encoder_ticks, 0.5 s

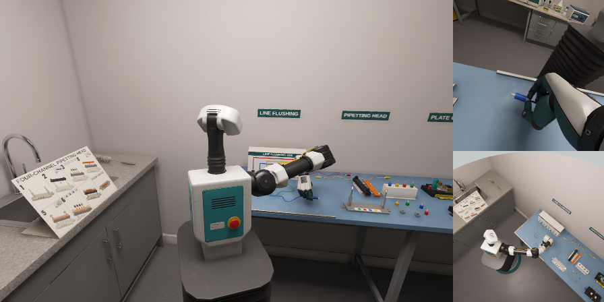R joints -29 104 68 -72 101 21, 244 -594 44, -17 -30 -94, -80 60 -5, 0, tips 18 36 106, 19 54 108, 7 44 67, -10 42 60, -22 41 54. Torso joints 275. Base. Camera -718 154 746, 91 -24 -34, -26 -97 0
1713,3236,2819,1233,3199,2290,0,18,36,106,19,54,108,7,44,67,-10,42,60,-22,41,54,275,0,0,2048

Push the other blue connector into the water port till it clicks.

1701,3321,2846,1258,3031,2005,0,18,39,105,20,51,106,7,43,68,-10,42,60,-21,40,54,275,0,0,2048
